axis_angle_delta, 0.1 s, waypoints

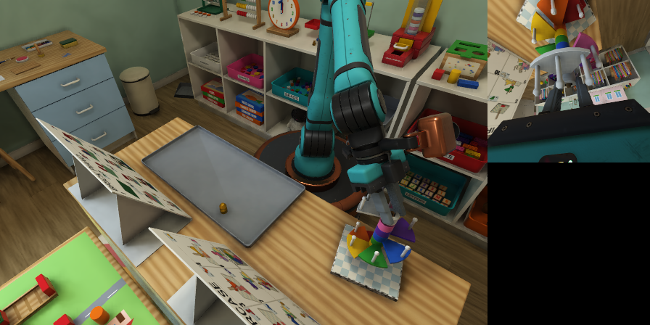R 679 -6 200, 54 33 -78, -52 85 0, 26. Camera 1014 -282 688, -72 -3 -69, 1 100 -6

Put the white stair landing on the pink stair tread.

position: 0.0 0.0 -0.6; rotation: -0.77 -0.11 -0.63 0.2; gripper: 0.0
